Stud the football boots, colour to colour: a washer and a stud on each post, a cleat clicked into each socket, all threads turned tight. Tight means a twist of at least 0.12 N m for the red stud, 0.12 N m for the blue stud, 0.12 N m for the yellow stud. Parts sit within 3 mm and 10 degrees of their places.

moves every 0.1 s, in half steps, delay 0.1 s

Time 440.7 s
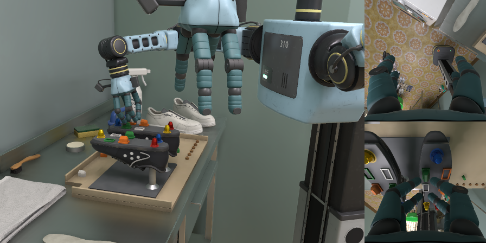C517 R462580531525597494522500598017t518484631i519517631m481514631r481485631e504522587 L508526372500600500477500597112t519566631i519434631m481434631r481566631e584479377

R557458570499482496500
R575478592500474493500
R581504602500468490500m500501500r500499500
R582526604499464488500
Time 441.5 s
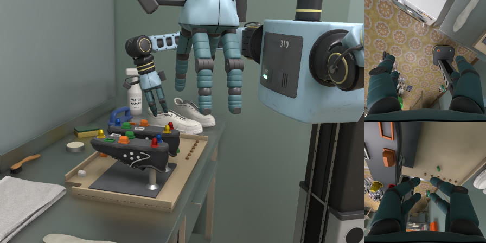C517 R485584560534594504488500599017t518484631i519517631m481517631r481483631e526523606 L508526373500600500477500597112t519566631i519434631m481434631r481566631e584479377

R566592576502462489500
R563600568503462491500
R556602554503466491500
R545600537503472493500
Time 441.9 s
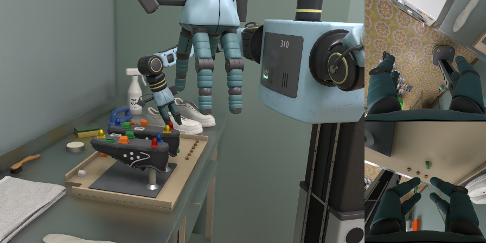C517 R496600572538592513467500594017t518484631i519517631m481517631r481483631e532525609 L508526373500600500477500597112t519566631i519434631m481434631r481566631e584479377

R533588521502480496500
R523570509502488499500
R514548500
hold
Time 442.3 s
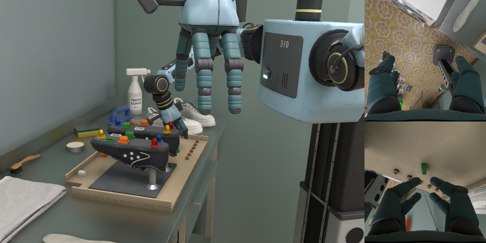C517 R500613575539591517458500591017t518484631i519517631m481517631r481483631e531527608 L508526373500600500477500597112t519566631i519434631m481434631r481566631e584479377

R506510498500498500500
hold
hold
hold
R501506497
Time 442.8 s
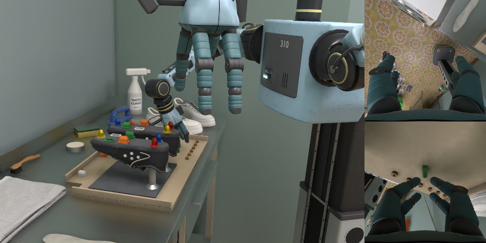C517 R501614574539591518458500591017t518484631i519517631m481517631r481483631e530527608 L508526373500600500477500597112t519566631i519434631m481434631r481566631e584479377

R501514497
R501520497
R502520499
R502518499
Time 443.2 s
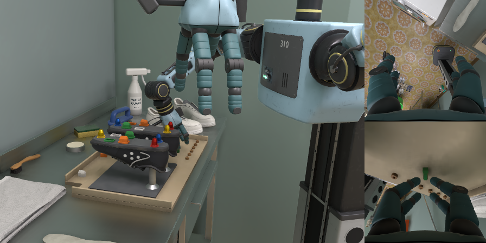C517 R500617574539591518458500591017t518484631i519517631m481517631r481483631e529528607 L508526373500600500477500597112t519566631i519434631m481434631r481566631e584479377

R503512501
R503508501
hold
hold
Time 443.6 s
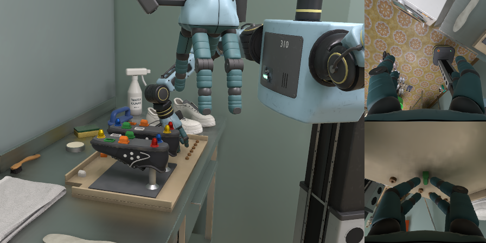C517 R500619574539591518458500591017t518484631i519517631m481517631r481483631e528529607 L508526373500600500477500597112t519566631i519434631m481434631r481566631e584479377

hold
R501498502501498502500t500505500i500495500m500494500r500505500
hold
Rt500505500i500495500r500505500
Rt500504499i500494498m500495498r500505498
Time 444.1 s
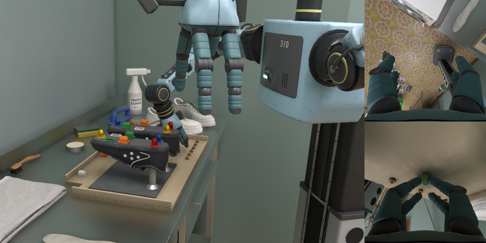C517 R500619574538591518457500590010t518488631i519514631m481512631r481487631e529529607 L508526373500600500477500597112t519566631i519434631m481434631r481566631e584479377

R502500499t500510496i500485494m500486494r500514494
Rt500512494i500481491m500482491r500517491
Rt500510495i500484492m500488494r500512494
R503498501t500509496i500486494m500491496r500509496
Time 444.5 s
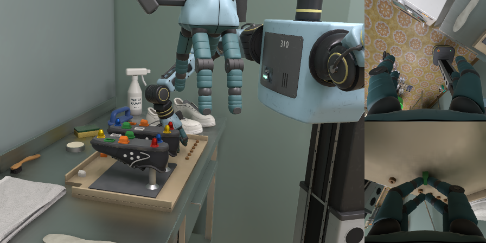C517 R500619574538591519457500590004t518490630i519511631m481505629r481494628e528529607 L508526373500600500477500597112t519566631i519434631m481434631r481566631e584479377

R503488501t500508497m500492496r500508497
R502476499
R501454497500502500500r500509496
R497434492500504500500
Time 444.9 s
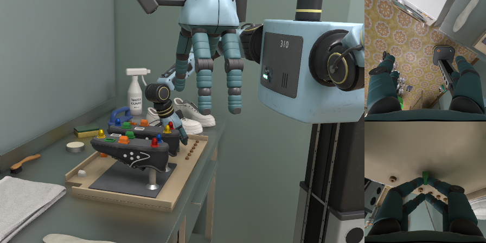C517 R500617574538591518457500590005t518490631i519511631m481506629r481494629e530528608 L508526373500600500477500597112t519566631i519434631m481434631r481566631e584479377

R490408482500510500500i500487495m500492497r500508497
R484388472500516500500t500508497i500488495m500493497r500507497
R476376461499522498500t500507497i500489495
R471374450499524498500i500489496m500494498r500505498
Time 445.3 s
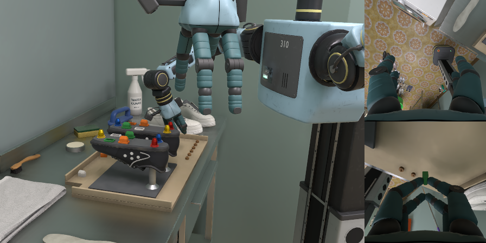C517 R498601571538591516463499593005t518490631i519511631m481506629r481494629e532525609 L508526373500600500477500597112t519566631i519434631m481434631r481566631e584479377

R463382435499526498500t500506498i500490496m500495498
R456392424502526499500i500491496m500496498r500504498
R447406411501528497500t500505498r500503498
R440422401499528498500t500504498i500493497m500497499r500502499e411490444
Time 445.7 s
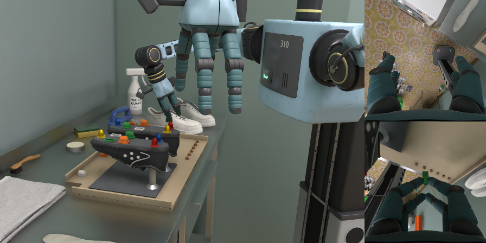C517 R491582560540591510477499597005t518490631i519511631m481506629r481494629e524524605 L508526373500600500477500597112t519566631i519434631m481434631r481566631e584479377

R436440391499530498500m500498499
R433458384500530500500
R431476380500530500500t500506498i500490496m500495498r500505498
R430492379500528500500t500508497i500488495m500493497r500507497
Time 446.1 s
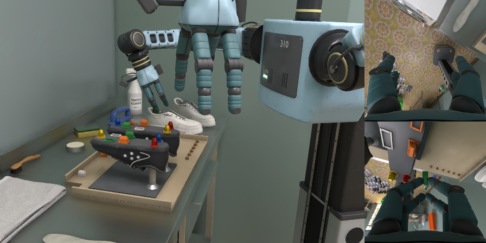C517 R480573542542591503493500600006t518490631i519511631m481506629r481493629e509523593 L508526373500600500477500597112t519566631i519434631m481434631r481566631e584479377

R430506379498528501500r500508497
R430516379499528503500r500507497
R431524380499526503500t500506497i500489495m500494497r500506497
R433530384499524503500t500506498i500490496m500495498r500505498
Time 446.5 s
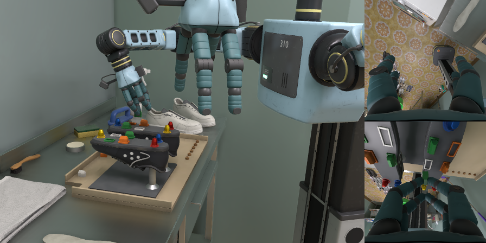C517 R468573522543590497509499600005t518490630i519511631m481506629r481494629e497524576 L508526373500600500477500597112t519566631i519434631m481434631r481566631e584479376

R439532392499520503500t500505498i500491496m500496498r500504498
R446530406499518503500t500506498i500490496m500495498e471508394
R458524427i500491496e479502408
R470518448t500506498m500496498
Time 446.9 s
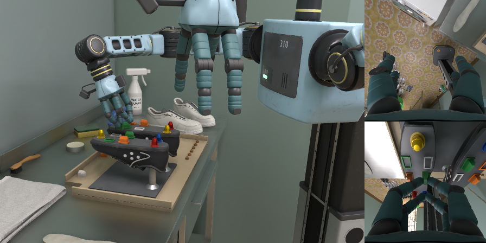C517 R457578504542590492521499598005t518490631i519511631m481506629r481494629e491526558 L508526372500600500477500597112t519566631i519434631m481434631r481566631e584479376

R481510469
hold
Rt500505498i500492497m500497498r500503498
Rm500497499r500503499
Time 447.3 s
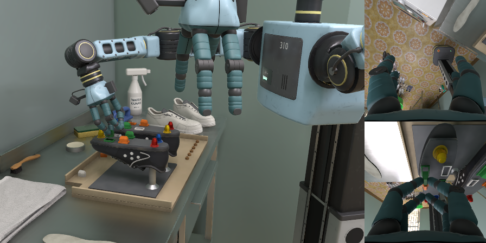C517 R454580499541591491522499598005t518490631i519511631m481506629r481494629e490526553 L508526372500600500477500597112t519566631i519434631m481434631r481566631e584480377

hold
Rm500496498r500504498
R502502503
R503508505497502499500
R502512506
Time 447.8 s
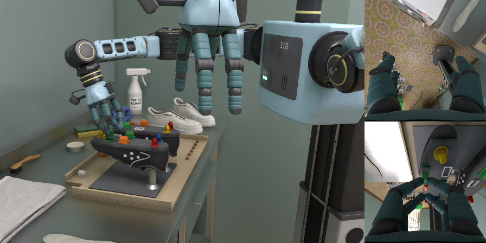C517 R454580499541591491522500598005t518490631i519511631m481506629r481494629e490526553 L508526372500600500477500597112t519566631i519434631m481434631r481566631e584480377

R503512505
R502510503t500506498i500490496m500495498r500505498
R501510502
hold
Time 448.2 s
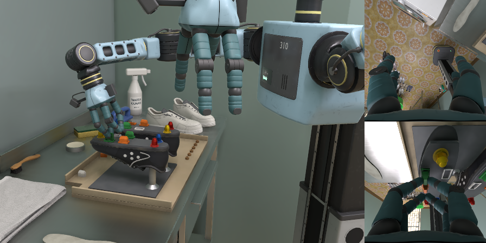C517 R454583499541591490523500597005t518490631i519511631m481506629r481494629e490527553 L508526372500600500477500597112t519566631i519434631m481434631r481566631e584480377

hold
hold
R502506503t500508497i500487495m500492497r500508497
R502510503t500518491i500473485m500478487r500522488
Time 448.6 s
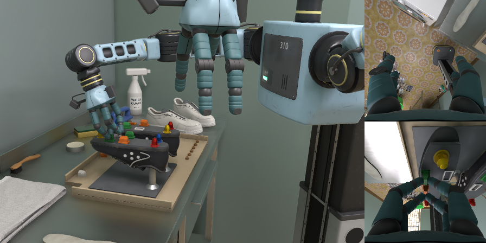C517 R454583499541591490523500597005t518490631i519511631m481506629r481494629e490528553 L508526372500600500477500597112t519566631i519434631m481434631r481566631e584480377

R502516503t500527482i500460470m500466473r500534473
R502522503t501530479i500457464m500463467r500537467
R502526503t501529480r500536468
R501530502
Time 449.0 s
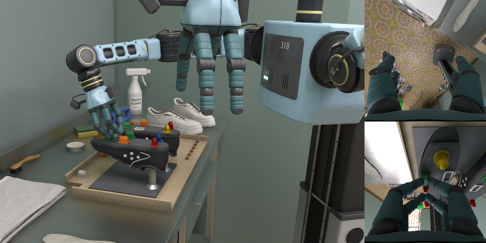C517 R454584499540591490523501597002t518492629i519510630m481505629r481496628e490528553 L509526372500600500477500597112t519566631i519434631m481434631r481566631e584480377

hold
hold
hold
R501518504t501527483i500459468m500465471r500534471
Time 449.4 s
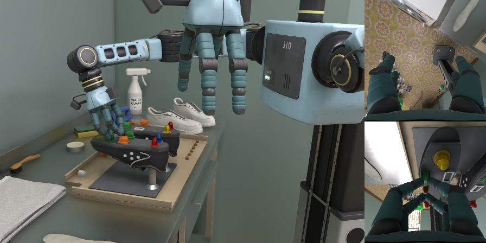C517 R454584499539591490523501597003t518492629i519511630m481505629r481496628e490528552 L509526372500600500477500597112t519566631i519434631m481434631r481566631e584480377

R501508504t501522488i500465477m500471479r500528480
R501502504t501517492i500472484m500478486r500521487
R502496503t500511496i500481491m500486493r500513493
R502494503t500509497i500485494m500490495r500509495
R502490503t500507498i500488496m500493497r500507497
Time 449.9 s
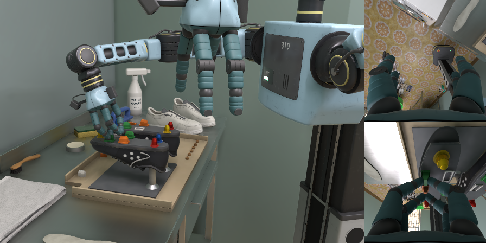C517 R454584499540591490523500597004t518491630i519511630m481505629r481495629e490528553 L508526372500600500477500597112t519566631i519434631m481434631r481566631e584480377

Rt501506498i500490497m500495498r500505498
Rt501505498i500491496m500496498r500504498
Rt500504498i500493497m500498499r500502499
Rt500503499i500495498m500499500r500501500
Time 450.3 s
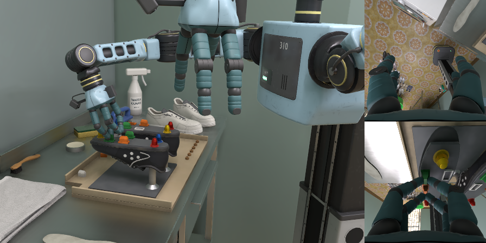C517 R454583499541591490523500597005t519490631i519511631m481506630r481493629e490528553 L508526372500600500477500597112t519566631i519434631m481434631r481566631e584480377

Ri500496498m500501500r500499500
Rt500502499i500497499
Rt500501500i500499500
Rt500500499i500500501m500499500r500501500
Rt500498500i500502500m500501500r500499500
Rt500496500i500504500m500504500r500496500
R502490503t500494500i500505499m500507500r500493500
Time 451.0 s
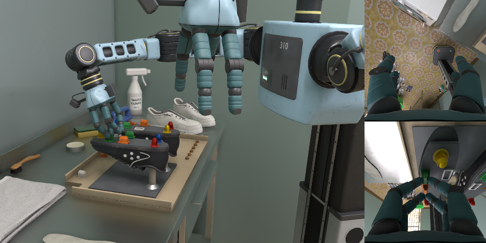C517 R454583499541591490523500597007t519489631i519512632m481508630r481492630e490528554 L508526372500600500477500597112t519566631i519434631m481434631r481566631e584480377

R502474503m500507501r500493501
R506458515m500506501
R511444541i500501500r500497501
R515446575
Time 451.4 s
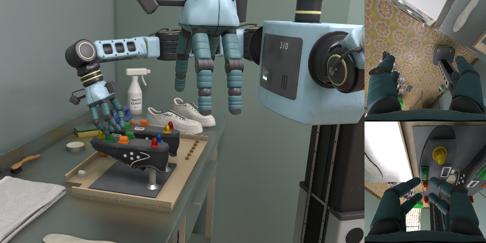C517 R454578500541591490523501597017t519483631i519517631m481515631r481485630e491525556 L508526372500600500477500597112t519566631i519434631m481434631r481566631e584480377

R520458607e519480589
R523474627r500499500e529486599
R526490635e541492603
R526504637501496497500
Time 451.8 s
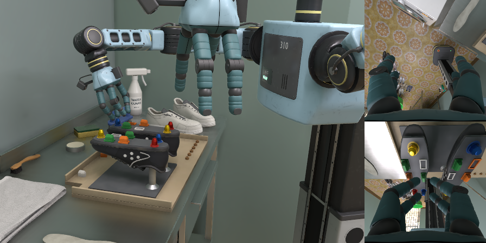C517 R457572517540591490523501597017t519483631i519517631m481516631r481484631e495523573 L508526372500600500477500597112t519566631i519434631m481434631r481566631e584480377

R526512637501488497500
R526520635501476497500
R525526633501464497500
R525532633502452496500
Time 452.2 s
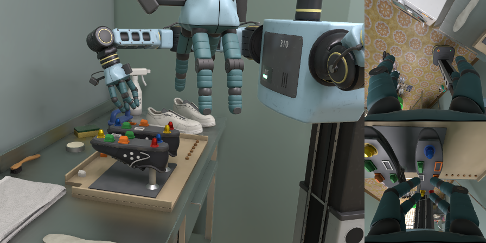C517 R461573539542591493515501599017t519483631i519517631m481516631r481484631e503523586 L508526373500600500477500597112t519566631i519434631m481434631r481566631e584479376

R524536631502446496500
R523540630502442496500
R522544628502438496500
R522548625502436496500
